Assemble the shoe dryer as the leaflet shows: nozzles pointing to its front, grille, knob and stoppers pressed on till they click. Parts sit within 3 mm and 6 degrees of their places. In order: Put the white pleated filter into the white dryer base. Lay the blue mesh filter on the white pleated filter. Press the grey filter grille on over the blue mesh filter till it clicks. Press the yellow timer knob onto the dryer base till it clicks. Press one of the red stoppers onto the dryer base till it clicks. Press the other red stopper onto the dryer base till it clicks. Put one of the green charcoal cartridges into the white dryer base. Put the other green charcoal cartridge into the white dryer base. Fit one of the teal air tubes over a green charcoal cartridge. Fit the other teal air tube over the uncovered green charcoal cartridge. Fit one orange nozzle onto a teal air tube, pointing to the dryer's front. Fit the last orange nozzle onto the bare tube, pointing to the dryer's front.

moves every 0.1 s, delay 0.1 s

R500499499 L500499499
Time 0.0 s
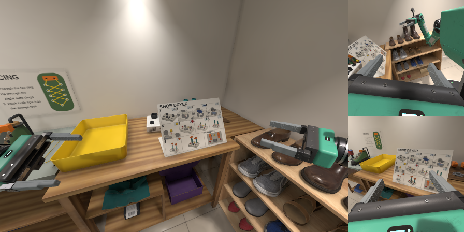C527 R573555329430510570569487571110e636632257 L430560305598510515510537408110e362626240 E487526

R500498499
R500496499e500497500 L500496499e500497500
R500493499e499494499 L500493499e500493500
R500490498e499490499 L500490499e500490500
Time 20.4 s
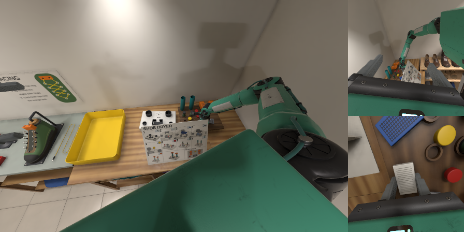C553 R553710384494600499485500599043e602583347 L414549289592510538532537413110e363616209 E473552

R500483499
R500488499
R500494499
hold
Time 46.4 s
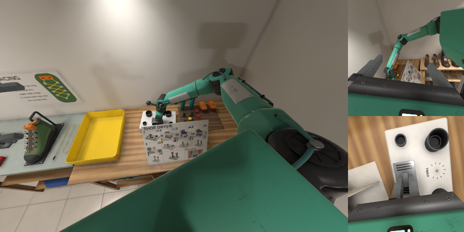C553 R463686381470595500497499600013e554581360 L414550289592510538532537413110e364616209 E473552

hold
hold
hold
R500502498
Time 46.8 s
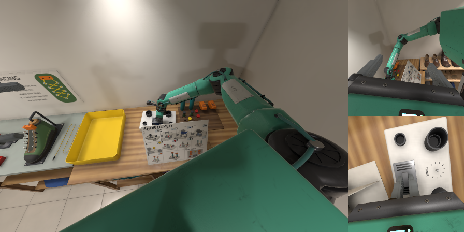C553 R464686382470595500497499600013e554581360 L414550289592510538532537413110e363616209 E473552

R500506498
R501508498
R501507499
R501506499
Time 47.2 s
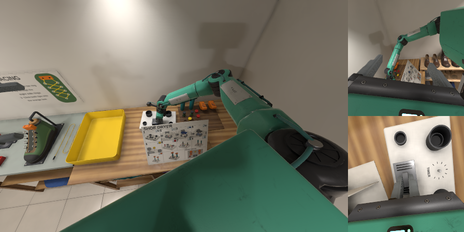C553 R464690381470595500497500600013e553583359 L414550289592510538532537413110e364616209 E473552

R501505499
hold
hold
hold
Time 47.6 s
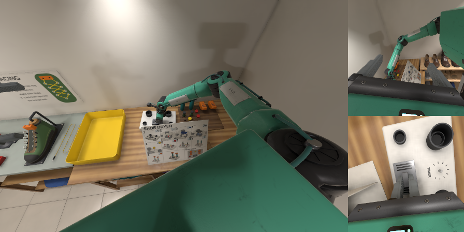C553 R464691381470595500497499600013e553584359 L414550289592510538532537413110e363616209 E473552

R501505499500500500490
R500510499
R499515499
R499519499
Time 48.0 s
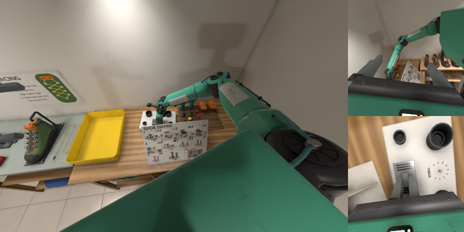C553 R463691383470595500498499600013e551585360 L414550289592510538532537413110e363616211 E473552

R499519499
R499518499
R500512499
R501505499
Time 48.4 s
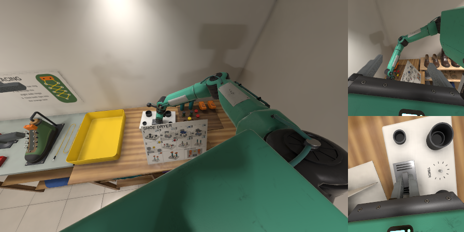C553 R462691383470595500498499600013e551586360 L413550290592510538532537413110e363616211 E473552

R501500499
R501497499
R501496499
hold
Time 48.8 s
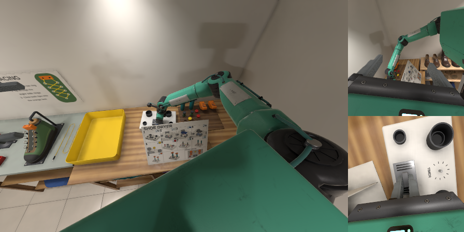C553 R464691381470595500498499600013e553584359 L414549289592510538532537413110e363616209 E473552

hold
hold
R501496499500499500515
hold
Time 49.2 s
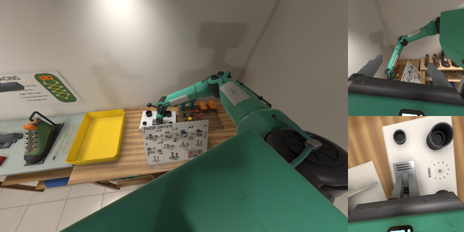C553 R464691381470595500498499600013e553584359 L414549289592510538532537413110e364616209 E473552

hold
hold
hold
hold
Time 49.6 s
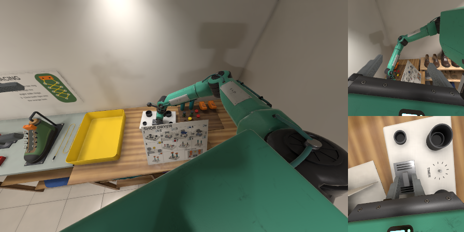C553 R464690381470595500497499600028e554584359 L414550289592510538532537413110e363616209 E473552

hold
hold
R503491499
R508483500500500500523
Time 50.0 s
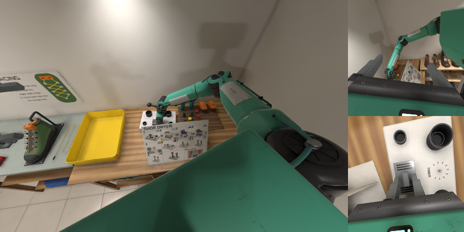C553 R464690381470595499497500600028e554584359 L414550289592510538532537413110e364616209 E473552

R520480503500501500500
R532482506500503499500e526483502
R543489510500504499500e530487500
R548495512500504499500e533492497
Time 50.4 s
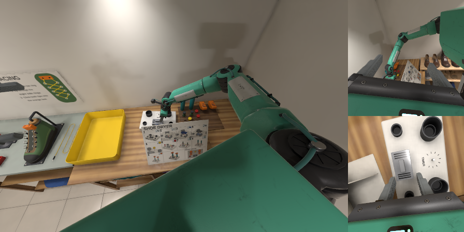C553 R476682384471596501500499600051e566576360 L414549289592510538532537413110e363616209 E473552

R551501512500504499500
R550504512500505499500
R549506511499505498500
R549508512499505498500
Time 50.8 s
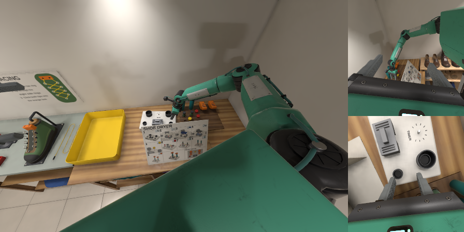C553 R495684390472596502507500600051e577575358 L414550289592510538532537413110e363616209 E473552

R549510512500505499500
R549512511500504499500e521503492
R548513511500504498500
R546514512500505498500
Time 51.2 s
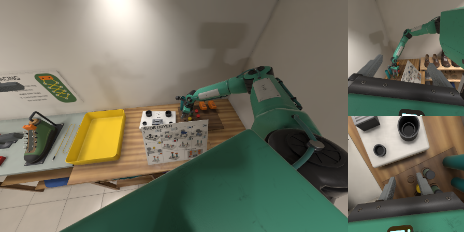C553 R518689396475597503514500599051e591576354 L414549289592510538532537413110e363616209 E473552

R540516510500504499500
R532515508500503499500
R522513505
R511508503
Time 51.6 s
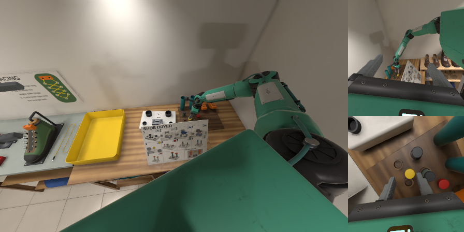C553 R532696401476597504519501598051e596580351 L414549289592510538532537413110e363616209 E473552

R504504500
hold
R500499499
hold
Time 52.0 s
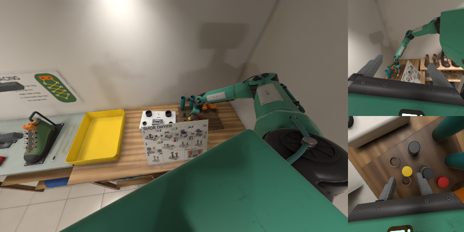C553 R534697401477597504519500598051e596581350 L414549289592510538532537413110e363616209 E473552

R500500499501500500488
R500506500501503500500
R499514501500506501500
R497522501500505501500
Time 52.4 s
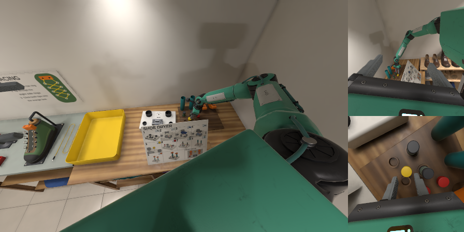C553 R533701402476597506523500597039e594583351 L414549289592510538532537413110e363616210 E473552

R496526501501503500500
R495522501
R497515500
R499506499
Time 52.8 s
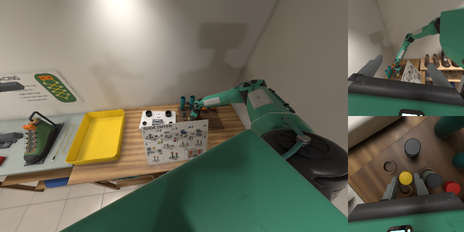C553 R531710402476597507526500597039e589590350 L414549289592510538532537413110e363616209 E473552

R500501499
hold
R500499499500500500489
hold
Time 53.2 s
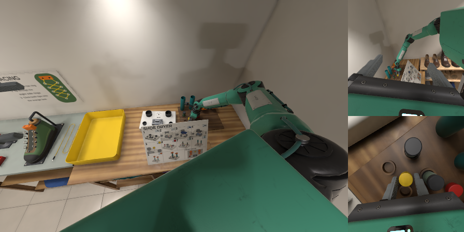C553 R531711402476597507526499597031e588590350 L414549289592510538532537413110e363616209 E473552

hold
hold
R499497499500500500496
R498494499
